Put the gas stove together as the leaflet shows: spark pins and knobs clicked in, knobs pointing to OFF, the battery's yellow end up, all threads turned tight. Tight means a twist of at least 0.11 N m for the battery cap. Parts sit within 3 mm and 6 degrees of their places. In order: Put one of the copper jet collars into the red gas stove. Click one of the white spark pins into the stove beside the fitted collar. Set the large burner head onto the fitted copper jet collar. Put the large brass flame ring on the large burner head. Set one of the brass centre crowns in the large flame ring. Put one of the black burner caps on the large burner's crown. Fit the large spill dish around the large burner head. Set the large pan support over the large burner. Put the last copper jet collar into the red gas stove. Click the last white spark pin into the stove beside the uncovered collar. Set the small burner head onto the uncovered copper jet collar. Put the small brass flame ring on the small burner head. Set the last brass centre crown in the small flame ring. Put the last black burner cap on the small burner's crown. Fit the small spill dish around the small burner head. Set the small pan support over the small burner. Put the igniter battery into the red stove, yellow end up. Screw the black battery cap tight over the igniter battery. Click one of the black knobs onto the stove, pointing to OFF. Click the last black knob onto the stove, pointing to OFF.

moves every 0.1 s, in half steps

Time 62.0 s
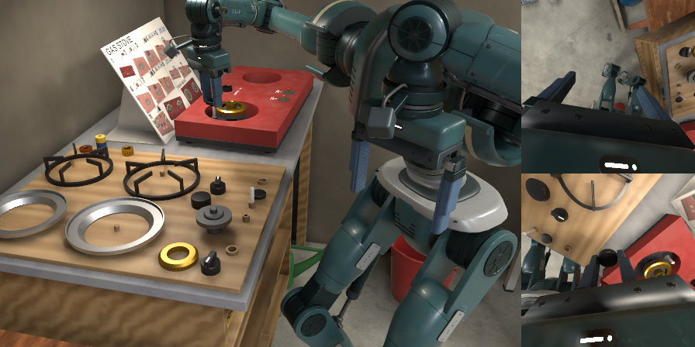C529 R471605524505600504437500578032e508566584 L541585373500600500435500576110e605552338

R508490610502500498500e587508538
R510494610e588506528
R514500609e591488524 Le502498500
R518514609502500498500e596464517
R522526606e590450507
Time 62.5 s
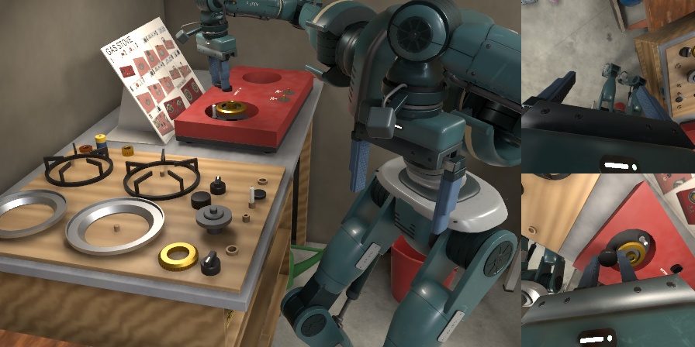C529 R475605553507600504437501578032e532563592 L541585373500600500435500576110e605552338

R522538598504500499500
R520546586
R514548559
R507542529
R503524508
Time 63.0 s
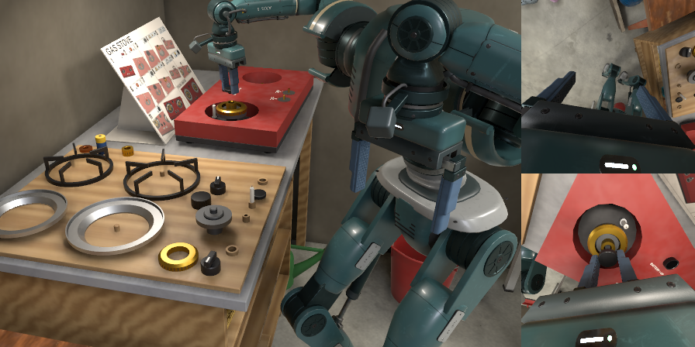C529 R479615572507600505437501578032e546558592 L541584373500600500435500576110e605552338

R500508502
R500500500
hold
R500502498
R500508498
R502516500
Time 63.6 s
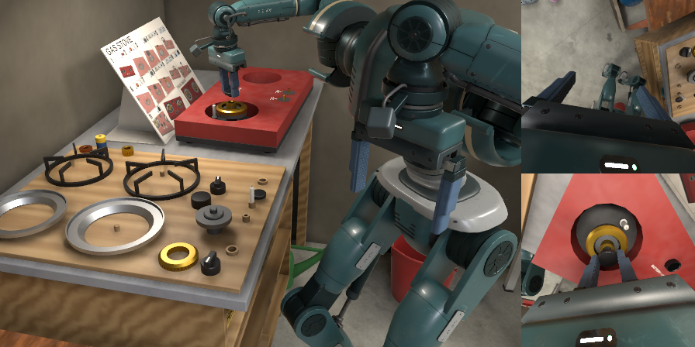C529 R479618572507600506437500578032e546558592 L541585373500600500435500576110e605552338

R502518500
R500518500
R500516500
R500514500
R500512500
